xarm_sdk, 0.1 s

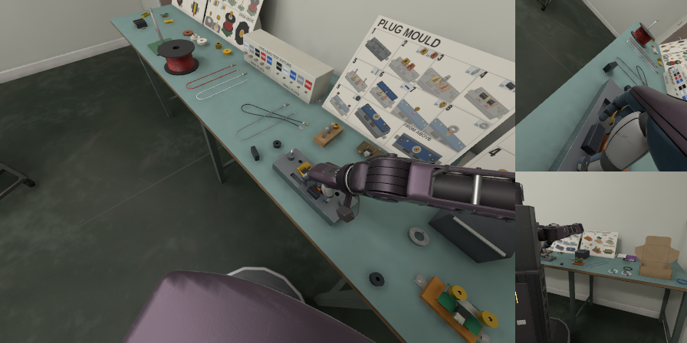R 391 -13 46, 2 0 -100, 46 89 1, 35, tips 13 6 104, 13 70 105, 5 37 60, -8 33 53, -18 33 47. Base. Camera 116 26 499, 51 22 -83, 40 -92 0
arm.set_servo_cartesian([391.5, -13.3, 45.6, 179.4, 1.0, 152.5])
arm.set_gripper_position(368)
arm.move_thumb(12.7, 6.1, 104.5)
arm.move_index(12.6, 70.4, 105.4)
arm.move_middle(5.3, 36.8, 60.0)
arm.move_ring(-8.2, 33.3, 52.9)
arm.move_little(-18.3, 33.3, 47.1)
base.move(0.0, 0.0, 0.0)

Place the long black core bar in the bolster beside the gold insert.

arm.set_servo_cartesian([392.4, -9.8, 65.3, 179.3, 1.0, 152.5])
arm.set_gripper_position(398)
arm.move_thumb(12.7, 5.1, 104.5)
arm.move_index(12.2, 73.5, 105.4)
arm.move_middle(5.3, 37.1, 62.0)
arm.move_ring(-8.2, 33.3, 54.9)
arm.move_little(-17.5, 32.3, 48.8)
base.move(0.0, 0.1, 0.0)
